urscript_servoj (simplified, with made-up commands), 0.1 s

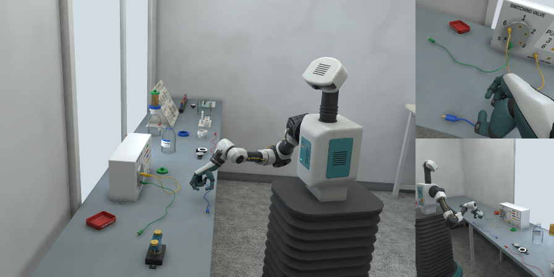R joints -10 48 132 34 -71 61, 407 -300 70, 4 39 -92, 92 -37 -11, 14, tips 17 26 107, 17 67 108, 6 43 74, -10 41 65, -22 39 60. Torso joints 318. Base. Camera 783 1372 896, -21 -92 -32, -98 21 5
servoj([-0.1830, 0.8295, 2.2997, 0.5940, -1.2415, 1.0676])
rq_move(217)
set_thumb([0.017, 0.026, 0.107])
set_index([0.017, 0.067, 0.108])
set_middle([0.006, 0.043, 0.074])
set_ring([-0.010, 0.041, 0.065])
set_little([-0.022, 0.039, 0.060])
set_torso([0.318])
set_base([0.000, 0.000, 0.0000])

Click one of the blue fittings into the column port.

servoj([-0.2408, 0.8249, 2.3387, 0.5659, -1.1650, 0.8930])
set_index([0.017, 0.068, 0.108])
set_middle([0.006, 0.044, 0.074])
set_little([-0.021, 0.039, 0.060])
set_base([0.000, 0.000, -0.0002])
